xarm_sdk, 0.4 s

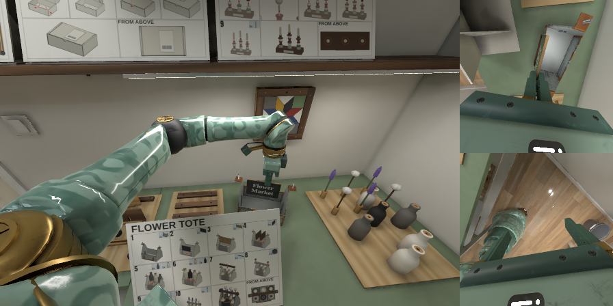R 314 -441 1064, 0 0 -100, 0 -100 0, 110. L 535 180 1058, 0 -1 -100, 92 39 0, 4. Base. Head 35 34. Camera 119 51 1459, 68 48 -56, 57 -82 0
right.set_servo_cartesian([313.8, -440.7, 1063.7, -180.0, 0.0, -0.1])
right.set_gripper_position(850)
left.set_servo_cartesian([535.2, 179.8, 1058.1, 179.9, 0.5, 112.7])
left.set_gripper_position(30)
base.move(0.0, 0.0, 0.0)
head.move(35.0, 34.0)

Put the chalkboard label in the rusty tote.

right.set_servo_cartesian([313.0, -440.6, 1064.1, -180.1, 0.0, -0.1])
left.set_servo_cartesian([534.3, 180.0, 1058.7, 179.8, 0.6, 112.7])
left.set_gripper_position(0)
base.move(6.7, 0.3, -2.4)
head.move(34.9, 34.1)
